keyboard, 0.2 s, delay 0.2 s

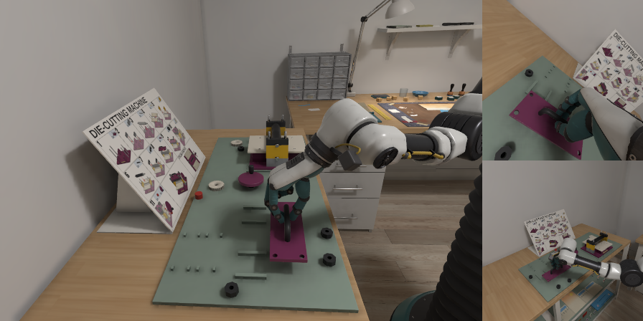R 80 370 489, 0 100 0, -100 0 8, 7, tips 15 36 124, 23 58 125, 6 57 125, -10 43 56, -22 42 50. Base. Camera 455, -2 44 90, 100 4 0

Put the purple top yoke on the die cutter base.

> s1 x7 B -5 -9 0.0
